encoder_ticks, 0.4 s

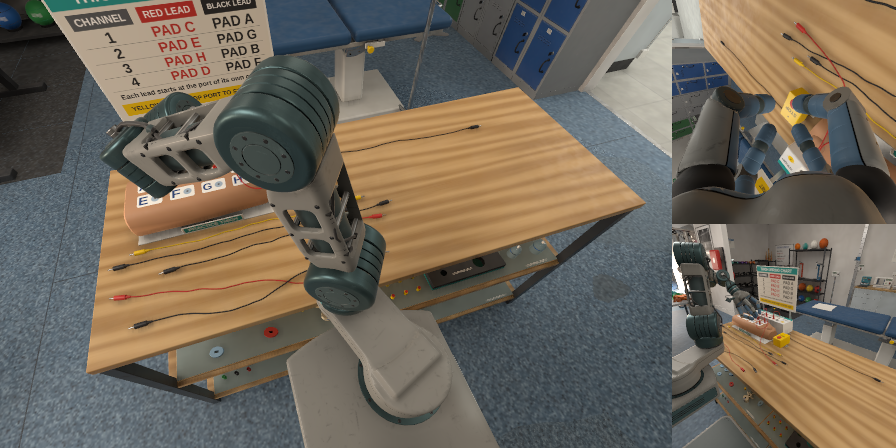R joints -20 -37 8 117 83 55 -84, 494 72 1049, 25 -65 -71, 44 73 -52, 36, tips 0 -28 157, 27 0 157, 0 27 158, -27 0 157. Torso joints 566. Base. Head -18 56. Camera 8 141 1526, 53 -17 -83, -31 -95 0
1826,1625,2137,3379,2991,2674,1093,36,0,-28,157,27,0,157,0,27,158,-27,0,157,566,0,0,2048,1842,2683

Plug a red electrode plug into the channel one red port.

1787,1736,2209,3501,2885,2666,1374,36,0,-28,157,27,0,157,0,27,158,-27,0,157,566,0,0,2048,1843,2683
